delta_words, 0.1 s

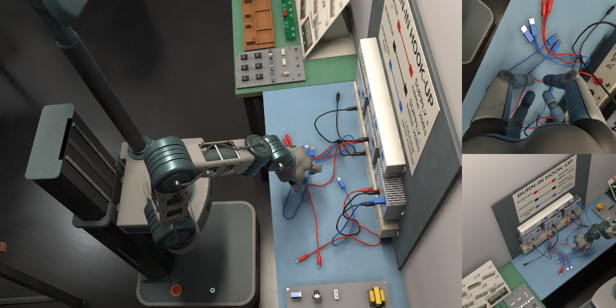R 17 1271 626, 29 93 24, 95 -25 -19, 28, tips 0 -24 157, 24 0 158, 0 23 158, -24 0 158. Base. Camera 1377, -14 87 48, 99 16 0

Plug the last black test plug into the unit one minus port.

R right 13 down 27 away 25 tipaway 4 ccw 21 tipright 3 close 1t500500500i499500500m500499500r500500500 B500500500
